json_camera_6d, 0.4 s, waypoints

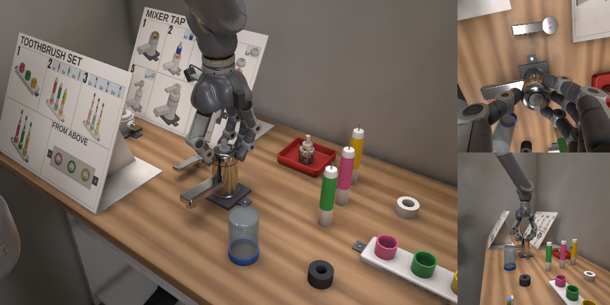R -13 -6 896, 3 82 56, 78 -37 50, 49, tips 0 -32 175, 30 22 176, 0 40 178, -30 24 176. Base. Camera 616, -2 -83 -56
{"arm": {"position": [-0.013, -0.006, 0.896], "rotation": [-0.621, -0.428, 0.657, 0.784, -0.369, 0.499], "gripper": 0.049, "thumb": [0.000, -0.032, 0.175], "index": [0.030, 0.022, 0.176], "middle": [0.000, 0.040, 0.178], "ring": [-0.030, 0.024, 0.176]}, "base": [0.000, 0.000, 0.000]}

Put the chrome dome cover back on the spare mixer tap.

{"arm": {"position": [-0.012, -0.007, 0.895], "rotation": [-0.621, -0.428, 0.657, 0.784, -0.362, 0.504], "gripper": 0.058, "thumb": [0.000, -0.038, 0.174], "index": [0.030, 0.028, 0.176], "middle": [0.000, 0.045, 0.178], "ring": [-0.030, 0.030, 0.176]}, "base": [0.000, 0.000, 0.000]}
